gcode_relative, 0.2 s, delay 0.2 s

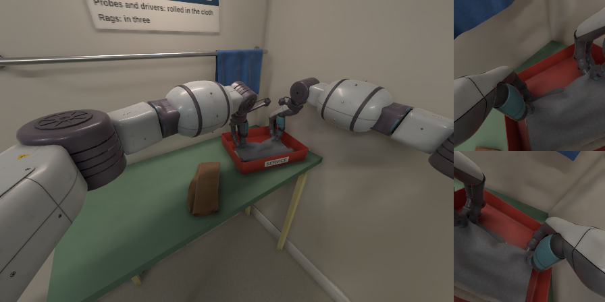R 886 -467 46, -18 4 -98, 98 4 -17, 1, tips 22 51 152, 30 71 153, 6 73 154. L 881 -285 46, -16 -13 -98, -99 -3 16, 0, tips 22 -48 152, 30 -68 154, 6 -70 154. Base. Head -17 33. Camera 266 -26 437, 80 -25 -54, -29 -96 0

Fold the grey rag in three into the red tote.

T1 G91 G1 X2.9 Y-0.2 Z-0.6 A0.2 B-0.9 C0.0 S14.0
T1 M100 (thumb) 0.1 -4.9 0.7
T1 M100 (index) 0.0 2.6 0.6
T1 M100 (middle) 0.0 1.4 0.1
T2 G91 G1 X3.0 Y0.1 Z-1.0 A0.1 B-1.2 C0.0 S12.2
T2 M100 (thumb) 0.0 3.9 0.6
T2 M100 (index) 0.0 -3.9 0.1
T2 M100 (middle) 0.0 -2.2 0.1
